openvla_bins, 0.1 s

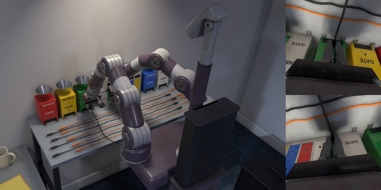R -179 22 1800, -28 55 78, -83 27 -49, 10. L -306 61 1726, -28 54 79, -83 27 -48, 11. Base. Camera 1907, 7 -82 -57

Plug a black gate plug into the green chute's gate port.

127 127 129 128 128 128 0 127 127 129 128 128 128 0 128 128 128
